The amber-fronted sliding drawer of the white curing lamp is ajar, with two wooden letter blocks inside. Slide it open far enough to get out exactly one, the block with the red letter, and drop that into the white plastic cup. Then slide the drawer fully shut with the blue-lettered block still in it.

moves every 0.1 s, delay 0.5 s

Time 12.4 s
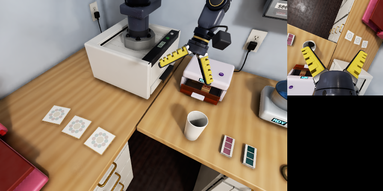C547 R524566330466586462406471518088e537484379

hold
R502502503500500499500
R505506507500501497497
R510514514500502495500
R516523522501503492497
R521529529502504489500
R523532534502505487496
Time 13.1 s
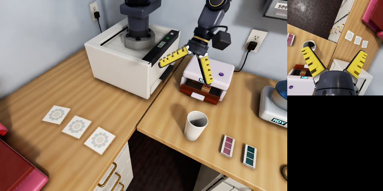C547 R524566330467586462406472518088e538484379

R525534535502505487500
R524535535502505487497
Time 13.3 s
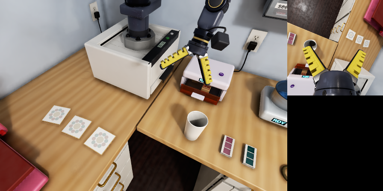C547 R526569333469587462405475519085e539486380

R524534535502504487500
R523533535503504487497
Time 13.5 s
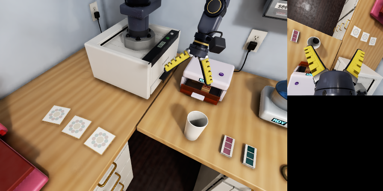C547 R530575339475590464404482522083e541488382

R524534535503505487500
R524535533503505487496
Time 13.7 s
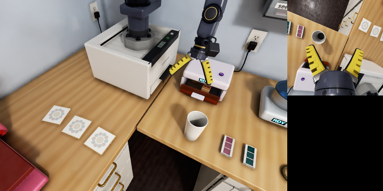C547 R536582347483593466404491525080e545492385

R523537532504505487500
R522539530505505487500e506536495
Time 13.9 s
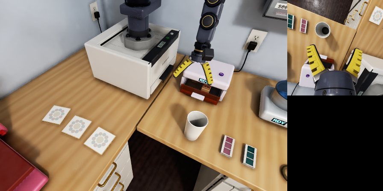C547 R541590355491594468404500528077e548497387

R520540525504505487500e503539491
R517540520504504488500
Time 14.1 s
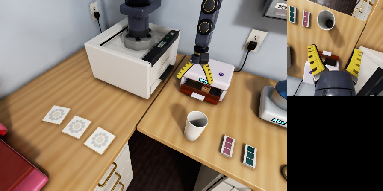C547 R547599364501596471406511533073e551503389

R512532513503503490500
R506522507502502494497
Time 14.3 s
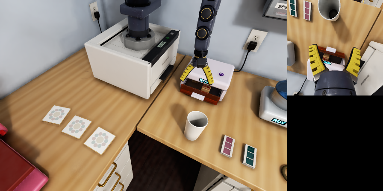C547 R551606369507596473408517536072e554510390

R503512502501501497500
R502505500
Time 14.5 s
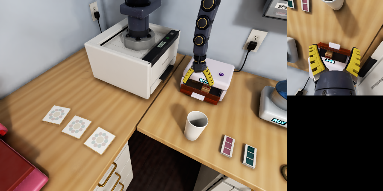C547 R556614375515596476412524540072e555518388

R501502499500500499500
hold
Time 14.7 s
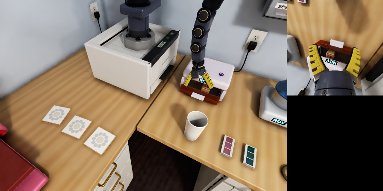C547 R558622378522595478415529543072e555526387

hold
hold
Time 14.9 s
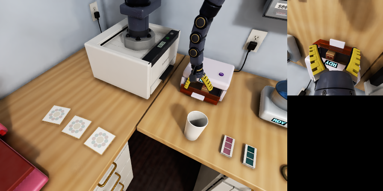C547 R559625379524595478416531544071e554529386

R501504501
R503510502
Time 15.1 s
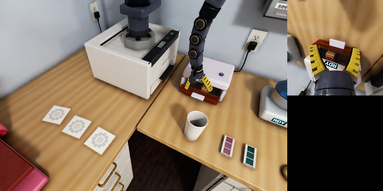C547 R559625379524595478416532544071e554530386

R505519503
R506526504
R506527503501499500500
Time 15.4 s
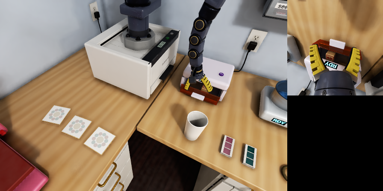C547 R559625379524595478416532544071e554530385

R505524501
R502519500
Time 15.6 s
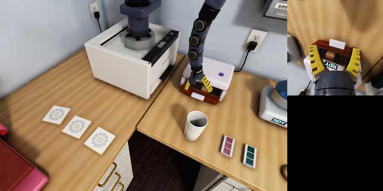C547 R560627379525594478416532544071e555532386

R502512499
R501507499
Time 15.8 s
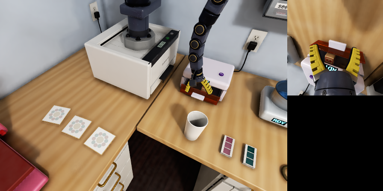C547 R561633380524595478416532544071e556538387

hold
hold
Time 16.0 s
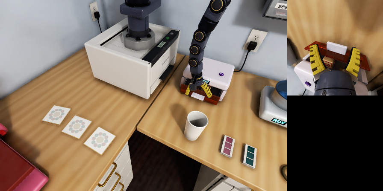C547 R563639380525595479416531544071e556543386

R500499500500500500473
hold
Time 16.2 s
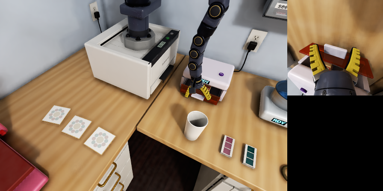C547 R563642380525595479416532544071e556546386

hold
hold
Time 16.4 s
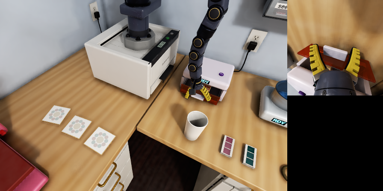C547 R563642380525595479416532544071e556546386

hold
hold
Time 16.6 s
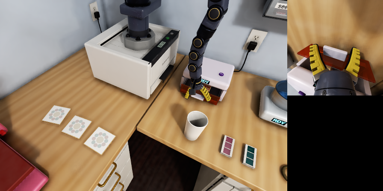C547 R563642380525595479416532544067e556546386

R497500496500500501500
R493500491
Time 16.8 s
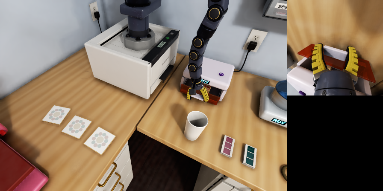C547 R563642380525594479416532544056e556546386

R489500482499500502500
R485500475498500503500
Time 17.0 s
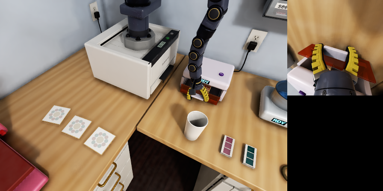C547 R563642380526594479416533544056e556546386

R483500472498500503500
R483500473498500502500
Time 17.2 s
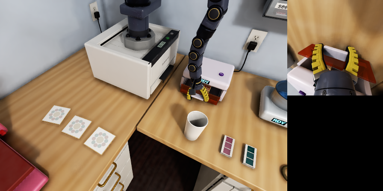C547 R563642379526594479416533543056e555546386

R487500479
R491500487499500502511
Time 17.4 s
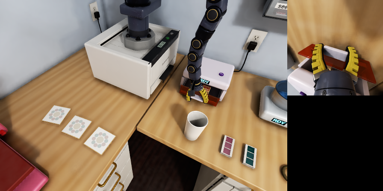C547 R561642376525594478416533543056e553546382

R496500494
hold
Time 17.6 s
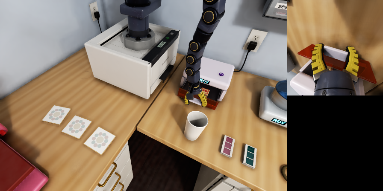C547 R558642369524594476415532543056e549546377

R501499499
hold
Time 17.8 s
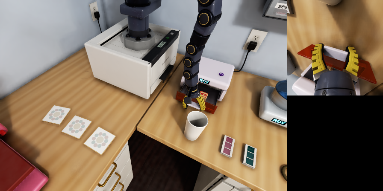C547 R555642364523594475415532542056e545546374

hold
hold
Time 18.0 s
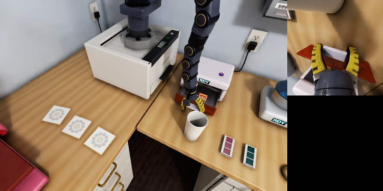C547 R554642363522594475415531542070e544546373

R500495500
R499488501
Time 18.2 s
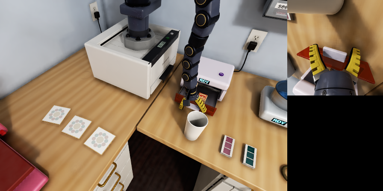C547 R554642363522594475415531542071e544546373

R497478502
R496469503
